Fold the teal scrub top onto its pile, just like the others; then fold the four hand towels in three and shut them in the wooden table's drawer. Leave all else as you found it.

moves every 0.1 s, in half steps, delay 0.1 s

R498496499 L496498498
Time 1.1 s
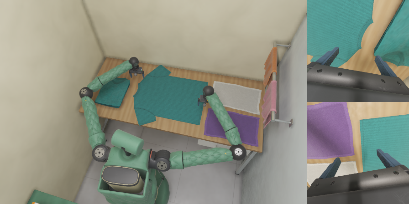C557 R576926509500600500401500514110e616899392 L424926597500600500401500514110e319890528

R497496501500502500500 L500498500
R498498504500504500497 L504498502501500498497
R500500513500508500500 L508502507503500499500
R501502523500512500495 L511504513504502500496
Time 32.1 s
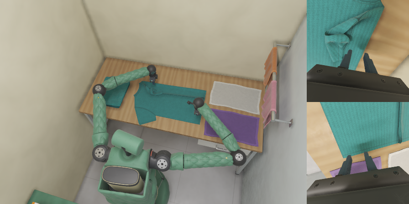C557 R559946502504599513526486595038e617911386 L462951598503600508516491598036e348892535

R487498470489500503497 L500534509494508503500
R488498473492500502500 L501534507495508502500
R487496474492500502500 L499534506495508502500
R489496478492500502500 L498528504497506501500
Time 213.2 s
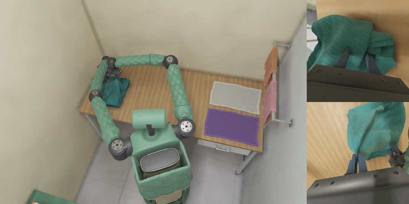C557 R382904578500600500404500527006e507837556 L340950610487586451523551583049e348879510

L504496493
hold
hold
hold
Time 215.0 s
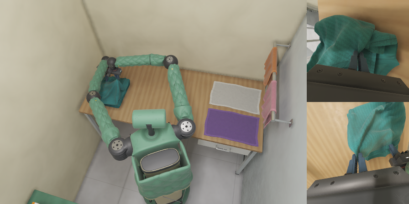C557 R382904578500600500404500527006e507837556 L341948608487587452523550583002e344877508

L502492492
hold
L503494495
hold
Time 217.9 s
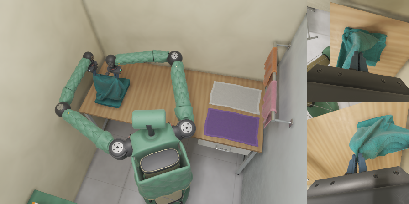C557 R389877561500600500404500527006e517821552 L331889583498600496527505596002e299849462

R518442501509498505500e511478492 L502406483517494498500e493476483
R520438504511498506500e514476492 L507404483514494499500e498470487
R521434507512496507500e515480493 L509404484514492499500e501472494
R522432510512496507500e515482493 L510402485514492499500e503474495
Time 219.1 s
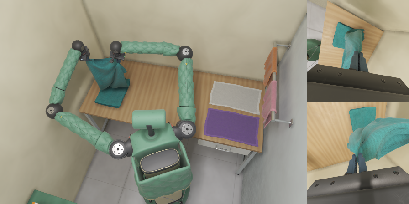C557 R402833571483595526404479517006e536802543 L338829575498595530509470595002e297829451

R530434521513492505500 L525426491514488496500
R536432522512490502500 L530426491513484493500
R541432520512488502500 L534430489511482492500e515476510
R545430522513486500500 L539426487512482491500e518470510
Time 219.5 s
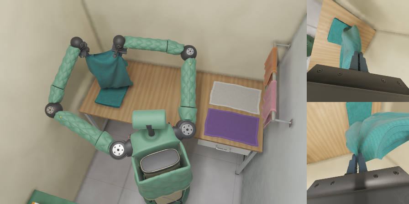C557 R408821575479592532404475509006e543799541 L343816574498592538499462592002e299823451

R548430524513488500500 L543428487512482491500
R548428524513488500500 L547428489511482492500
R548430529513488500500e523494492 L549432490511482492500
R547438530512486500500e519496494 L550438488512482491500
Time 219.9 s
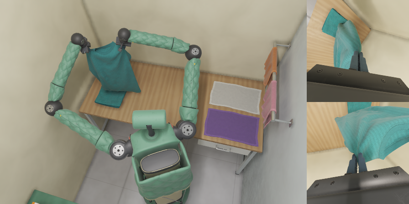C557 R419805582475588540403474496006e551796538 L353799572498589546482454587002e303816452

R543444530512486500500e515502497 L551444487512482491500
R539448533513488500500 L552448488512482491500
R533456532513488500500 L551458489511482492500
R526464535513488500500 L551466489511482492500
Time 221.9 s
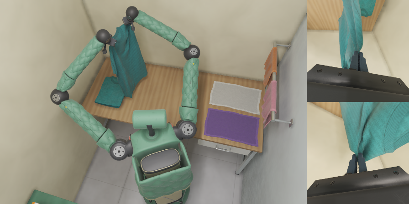C557 R427789621472582550411497454006e544798540 L400784564495582557407475528002e319799461

R495494513502496496500 L520496493501492494500e512498511
R497496510 L515496494500492496500
R498496504503498499500 L509496496
R500498500 L508498498501498498500
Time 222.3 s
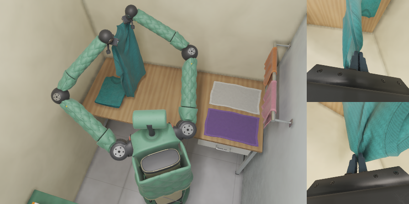C557 R425789624472582550413500451006e541798541 L403784563495582557405480522002e321797461

L506498497501498498500
R503496499
hold
hold
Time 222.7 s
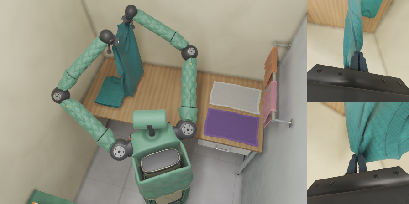C557 R425789625472582550413500451006e541799541 L404784563495582557404480521002e321798461

hold
hold
R500496496
hold
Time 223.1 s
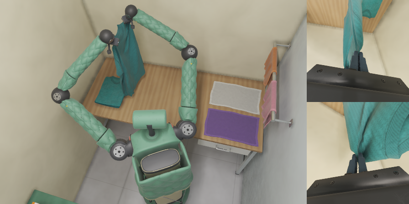C557 R425789625472582550413500451006e541798541 L404784563495582557404480521002e321798461

hold
hold
hold
hold
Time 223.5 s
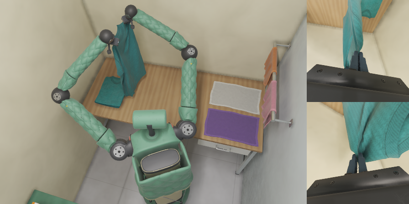C557 R425789625472582550413500451006e541798541 L404784563495582557404480521002e321798461

hold
hold
hold
hold
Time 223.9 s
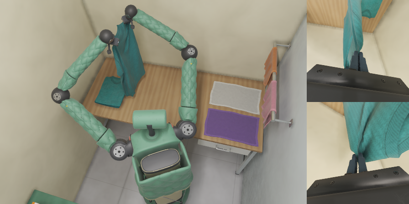C557 R425789625472582550413500451006e541798541 L404784563495582557404480521002e321798461

hold
hold
hold
hold
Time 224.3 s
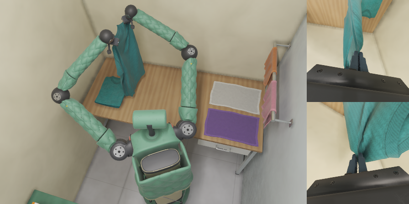C557 R425789625472582550413500451006e541798541 L404784563495582557404480521002e321798461

hold
hold
hold
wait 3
R498498495 L497496496 B500500499
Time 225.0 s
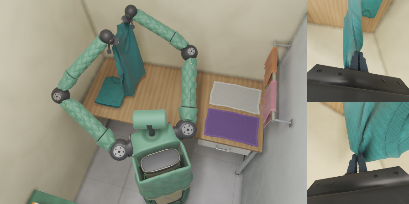C557 R425789625472582550413500451006e541798541 L404784563495582557404480521002e321798461

R494498494500498500500 L496496495 B500501498
R488496493e472502505 L493496492500498500500 B500501496
R484496491500498500500 L490498490500496500500 B501501494
R481496489500496500500 L486496488 B501501492
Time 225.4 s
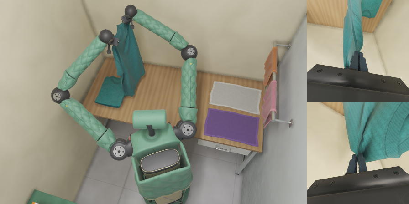C557 R425789624472582550413500451006e540797540 L404784563495582557404480521002e320798462

R477498492500496500500 L485496490500496500500 B501502491
R473496492500496500500 L484498487500496500500 B501503490
R469496490500494500500 L479498484500494500500 B501503488
R464496487500494500500 L474496481500494500500 B501503486
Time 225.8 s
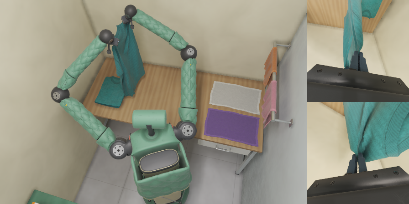C557 R424789625472582550413500451006e539797538 L403784563495582557404480521002e319799464

R461496483500494500500 L474496481500494500500 B501503485
R459496484500494500500 L474496481500494500500 B501503484
R456496485500492500500 L470496479500492500500e483508486 B502503483
R454498484502492501500 L469496478500492500500e482506483 B502504482
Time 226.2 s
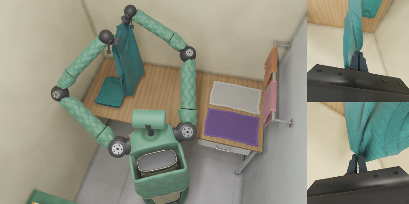C557 R424788624472582550413500451006e537797536 L403784563495582557404480520002e317800467

R448498483502492501500 L467496477500492500500 B502504481
R446498482500492500500 L463496475500492500500 B502505480
R444496481500492500500 L462496474500492500500 B502505479
R441496479500492500500 L460496473500490500500 B502505478
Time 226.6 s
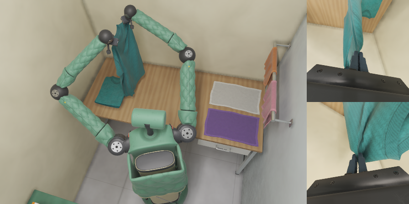C557 R424789624472582550413500451006e535797533 L402784563496582557404481521002e314801472

R439496478500490500500 L462496474500490500500 B502504477
R441498479500490500500 L461496472502490501500 B502505477
R440496481501490503500 L461496472502490501500e476510478 B502505476
R435496478502490501500 L456496472500490500500 B502505476
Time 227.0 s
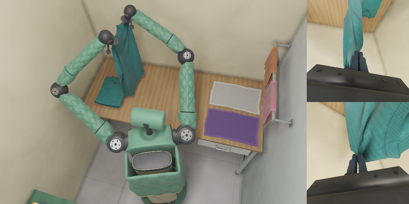C557 R424789624472582550413500451006e533797529 L403784563495582558404480520002e312803478

R436496476500490500500 L456496472500490500500 B502505476
R433496477500490500500 L455496471500490500500 B502505475
R434496480500490500500 L455496471500490500500 B502505475
R436496479500490500500 L458496472499490502500 B502506476
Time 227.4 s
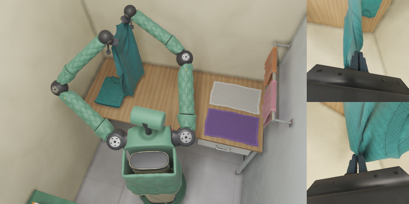C557 R423789624472582550413500451006e530796525 L402784562496582558404480521002e310805484

R437496477502490501500 L458496472499490502500e477512480 B503506476
R437498477502490501500 L459496471500490500500e476512478 B503505476
R439498478500490500500 L457496470500488500500 B502505476
R439496478500490500500 L461496472500490500500 B502505477
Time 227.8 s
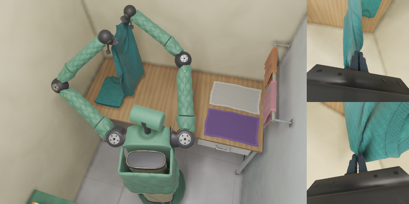C557 R423789624472582550413500450006e528797522 L403784563495582557404480520002e309807491

R438494475500490500500e434504505 L459496471500490500500 B502505477
R443496480500492500500 L460496473500490500500 B502504478
R443496480502492501500 L462496474500492500500 B502504479
R449498481502492501500 L466496475500492500500 B502504480
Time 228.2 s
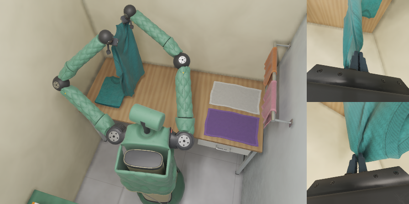C557 R423789624472582550413500451006e525795519 L402784563495582557404480520002e308809497

R451496482500492500500 L468496476500492500500 B502504481
R454496484499492502500 L470496479500492500500 B501504482
R455498482500492500500 L470496479500492500500 B501504483
R461496483500494500500 L473496478500494500500 B502504485
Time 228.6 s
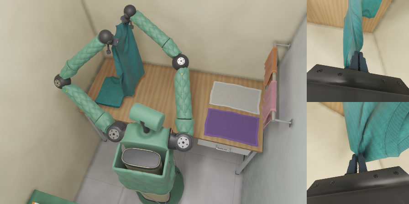C557 R423789624472582550413500450006e523796516 L402784563495582557404480520002e308811503

R461496483500494500500 L475496479500494500500e483512486 B502503486
R468498487502494501500 L477498483500494500500 B501503487
R473496487502496501500 L482496483500496500500 B501503488
R475494487500496500500 L485496485500496500500 B501502490
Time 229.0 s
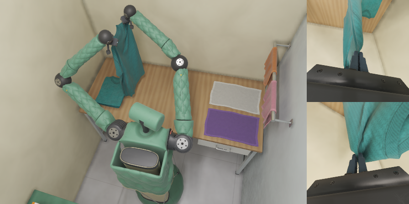C557 R423789624472582550413500451006e521796514 L402784563496582557404480520002e308812507

R479498488 L488496489500496500500 B500501492
R484498491500498500500 L490496490e489508494 B500501493
R489496492 L492496489500498500500e490504492 B501501494
R493496492500498500500 L496496491 B501501496
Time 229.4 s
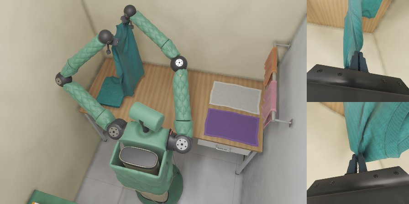C557 R423789624472582550413500451006e520796513 L403784562495582557404480520002e308812508

R498498495 L498496495500498500500
hold
R500496496
hold
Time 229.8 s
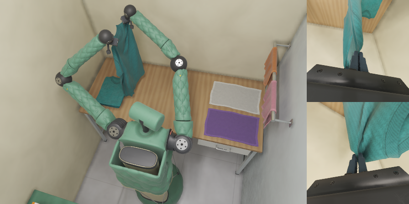C557 R423789625472582550413500451006e520796513 L402784563495582557404480520002e308813508

hold
hold
R503498495
hold
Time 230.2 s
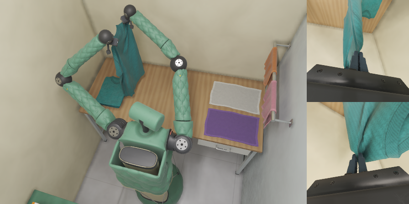C557 R423789624472582550413500451006e520796514 L403784563495582557404480520002e308812508

hold
hold
hold
hold
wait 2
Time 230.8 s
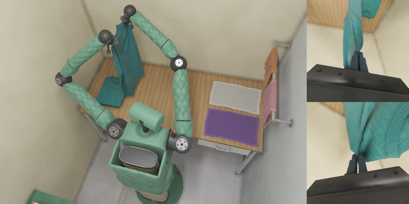C557 R423789624472582550413500451006e520796514 L402784563495582557404480520002e308812508

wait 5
R503500495 L502500496
R503504495 L502504496e492504493
R504512497498502499500 L505512496498500499500e487502486
R505518496497502501500 L505518496e488506489
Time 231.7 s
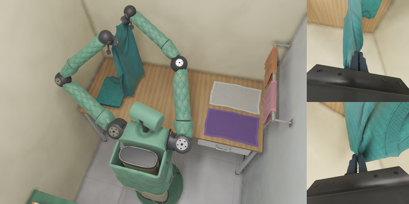C557 R423791625472582549413500451006e521796514 L403786563495582557404481520002e307812506

R505528496497504501500 L505526496497500501500e488508489
R506534497496504500500 L509534496496500500500e487504486
R506540497493504501500 L514540496494502499500e485504485
R512546495493506501500 L515546494494502499500e487504486
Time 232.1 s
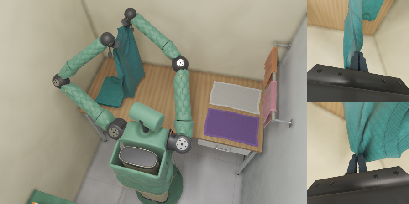C557 R424799625473584547411498454006e523799516 L404794563496584554404481521002e304811503

R513550493493506501500 L517550493494500499500e492512498
R517550493493506501500 L523550492494500499500e498516508
R523550492490506501500 L534552489490500501500
R532548488490504501500 L543552485490500501500
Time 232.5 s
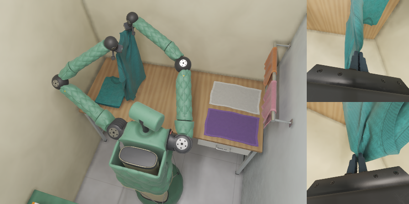C557 R427811624475587543409495458006e529804518 L409805562496587549404483522002e304812503

R548544483491504504500 L558552482491500504500
R563542477491504504500 L571550475491498504500
R576542473491504504500 L585548469489498503500e548476538
R577538472491502504500 L587546470489500503500e552474538
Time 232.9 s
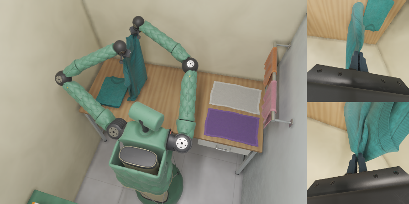C557 R440821621474589538408490462006e545809519 L423817558493590542404482523002e312808510

R576542473489504503500 L583546470489500503500e556476540
R571544475489504503500 L577548472489498503500
R568548476492504502500 L573552474492498502500
R568552476492504502500 L573554476493500501500
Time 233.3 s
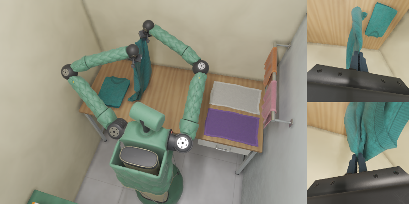C557 R456831616473591533407485465006e562816517 L441829553490593536405481523002e325802518

R570552477492504502500 L573554474495500502500e559490542
R571554475493506501500 L575554475495500502500e565488540
R572554473495506502500 L576554473496500500500e567494544
R573556474494504503500 L576558473496500500500e573498547
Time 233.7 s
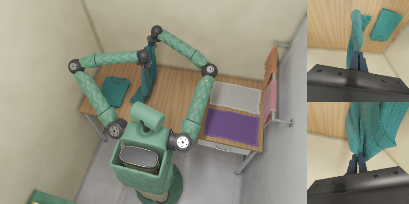C557 R473846611473592529406482470006e578823513 L459843548489594531405481524002e338798526

R573558476492504502500 L573558474495500502500e575500546
R573558476493504501500 L573558476495498502500e578504545
R570558477493504501500 L570558477495498502500e579506543
R570558477494506503500 L569558474495500502500e579510543
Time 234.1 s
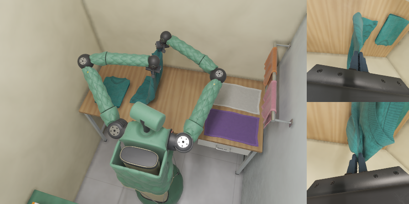C557 R487857608473593525406480474006e592831508 L473855544487595528405480524002e354796534

R571560475494506503500 L571558475493500501500e583514543
R569560474493506501500 L571558475e584518542
R568562476493504501500 L571562475495500502500e588520539
R567562477494504503500e543542476 L567562477495500502500e586524535
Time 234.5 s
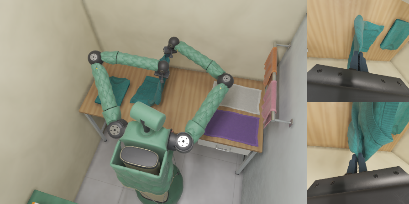C557 R502872603473594522405477478006e605840502 L488869540486596524405480525002e372798542

R564560478494506503500 L564562478495498502500e586534538
R560560478494508503500 L563560477496498503500e586548543
R559562480495508504500 L560562478498500504500
R556562481494508506500 L557564479498500504500
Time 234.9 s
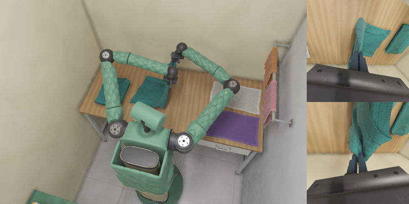C557 R516886599471594519405473484006e615847494 L502883536483596521406478525002e391804549

R556566481494508506500 L558566477497500505500
R554564480494508506500 L557566479497500505500
R553566481494508506500 L556568481497500505500
R553566483496508507500 L553566481500498504500e586540513
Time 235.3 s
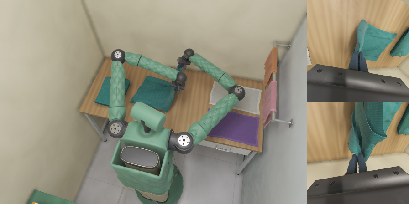C557 R530903595467593517406467492006e624857486 L517901531478596518407474525002e410811553

R553566483497508505500 L553570481499498506500e588542510
R551564482495508504500 L553566481497500505500e585548508
R552566480494508506500 L553568481497500505500e583554507
R551566482494510506500 L551568482498498504500e582556504
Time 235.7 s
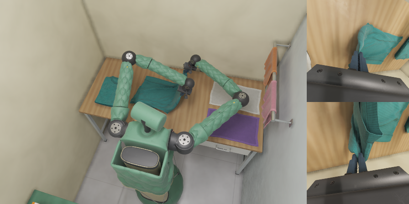C557 R543918592463592516407463499006e631866478 L529916528473595516408470525002e429819554

R551566482494510506500 L551568482500498504500e581560501
R550564484494508506500 L551566482499500506500e582558497
R551564482494508506500 L551566482497500505500e582560492
R551562482496510507500 L551564482497500505500e576562491
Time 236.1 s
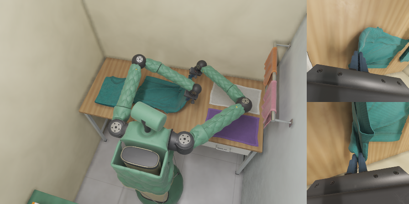C557 R553931589460591515409459506006e636873470 L540929525469594515409466525002e446829554

R548562483496510507500 L549568481499498506500e577566488
R548564483493510508500 L548568483499498506500e578566483
R547562485492512510500 L548566483499500506500e574566481
R545560484493512508500 L545564484499500506500e571568479
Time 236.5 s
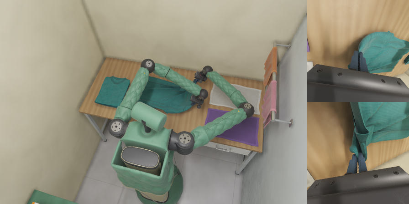C557 R564946586456589514413454515006e640880463 L551945522464592513411462524002e461841550

R544552486495510509490 L543556485499498506500e568562476
R540544485496510507500 L540548485497498505500e562556475
R537536486495508504500 L536538488498500504500
R534530489 L532532488
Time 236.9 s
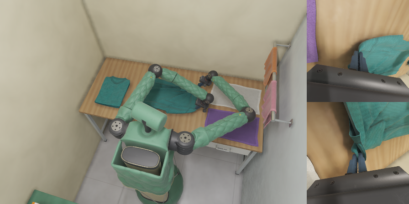C557 R574957583452587514416450523005e642885458 L561956519459591511413458524002e473851546

R528524490 L527524488500500500500
R525520491 L526520489
R523514492 L523516492
R518512492 L518512492
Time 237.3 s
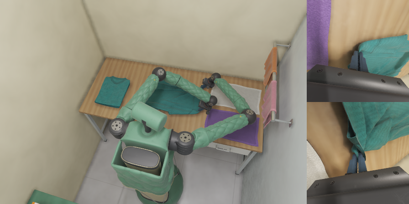C557 R580962581452587513416450523005e643887455 L567962517459591511413458524002e479856543

R513508493 L515508494
R509504496 L510506494
R506502497 L505502496
L502500496e509530496
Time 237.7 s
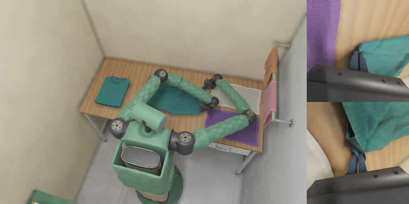C557 R583964580452587513416450523005e643888454 L570964517459591512413458525002e482858541

Re494504511 Le504532497
R498496499
hold
hold
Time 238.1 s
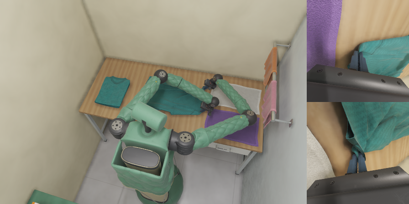C557 R583964580452587513416450523005e644887454 L570964517459591512413458525002e481861542

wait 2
R497496501
L496498500
R496496500
hold
